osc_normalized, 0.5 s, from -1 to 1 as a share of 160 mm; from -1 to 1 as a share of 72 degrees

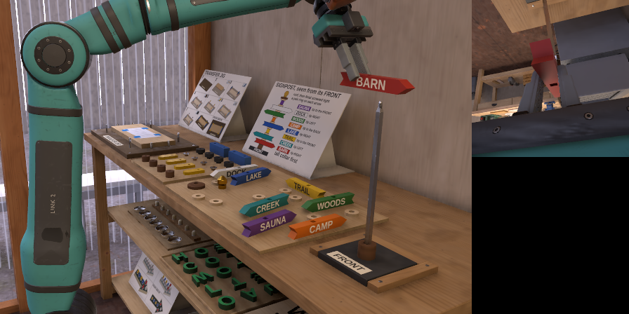R 548 -378 1203, -8 -57 -82, 99 -13 -1, 21. Camera -241 -982 1288, 61 75 -26, 78 -62 1

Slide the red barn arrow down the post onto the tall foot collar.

[0.000, -0.087, -0.032, 0.000, 0.000, 0.000, 1.00]
